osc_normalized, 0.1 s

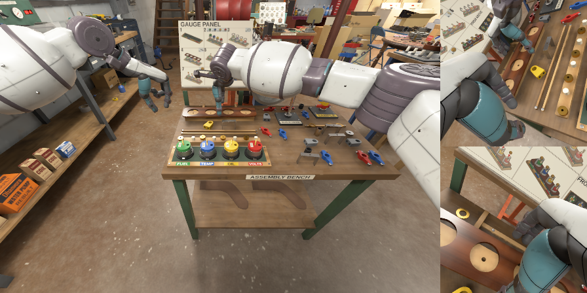R 956 5 69, 1 0 -100, 100 0 1, 95, tips 21 0 154, 30 115 154, 6 116 155. L 804 223 154, 0 1 -100, -71 70 1, 12, tips 21 -35 153, 23 -80 155, 8 -54 93. Base. Head 0 43. Camera 263 0 448, 73 0 -68, 0 -100 0

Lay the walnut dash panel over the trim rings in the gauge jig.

[-0.001, 0.002, -0.003, 0.000, 0.000, 0.000, -0.60, 0.000, 0.000, 0.000, 0.000, 0.000, 0.000, 0.000, 0.000, 0.000, 0.000, 0.000, 0.000, -0.004, -0.002, 0.004, 0.82, 0.000, 0.000, 0.000, 0.000, 0.000, 0.000, 0.000, 0.000, 0.000, 0.000, 0.000, 0.000, 0.000, 0.000]
